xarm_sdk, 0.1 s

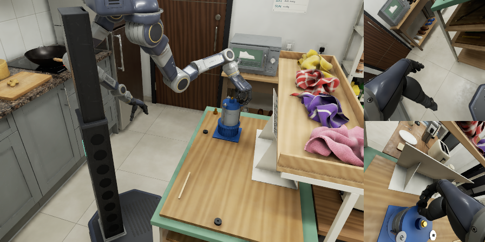R 595 -164 1028, 0 1 -100, 42 -91 -1, 19, tips 15 30 125, 24 63 125, 7 64 125, -10 41 57, -21 40 52. L 191 289 797, 0 0 -100, -96 -29 0, 96, tips 15 12 123, 21 -106 124, 4 -106 125, -13 -107 122, -28 -104 102. Base. Camera -230 -1092 1655, 39 75 -53, 89 -45 2
right.set_servo_cartesian([594.9, -164.2, 1028.2, -179.5, -0.1, 24.8])
right.set_gripper_position(169)
right.move_thumb(15.3, 29.5, 124.6)
right.move_index(24.1, 62.8, 125.0)
right.move_middle(6.7, 64.4, 125.1)
right.move_ring(-9.5, 41.1, 57.1)
right.move_little(-21.3, 40.1, 51.9)
left.set_servo_cartesian([190.9, 289.0, 797.1, 180.0, -0.1, -72.9])
left.set_gripper_position(850)
left.move_thumb(15.0, 12.0, 123.1)
left.move_index(21.1, -105.7, 124.2)
left.move_middle(4.0, -106.2, 125.3)
left.move_ring(-12.6, -106.9, 121.5)
left.move_little(-28.2, -104.4, 102.2)
base.move(0.0, 0.0, 0.0)

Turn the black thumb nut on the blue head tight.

right.set_servo_cartesian([595.4, -163.8, 1028.5, -180.0, 0.0, 3.8])
right.set_gripper_position(40)
right.move_thumb(17.4, 47.6, 119.4)
right.move_index(22.6, 54.7, 122.4)
right.move_middle(6.1, 55.2, 121.4)
right.move_ring(-10.5, 42.1, 56.1)
right.move_little(-21.3, 41.1, 50.9)
left.set_servo_cartesian([190.8, 289.2, 797.0, 180.0, -0.1, -72.9])
base.move(0.1, 0.1, 0.0)
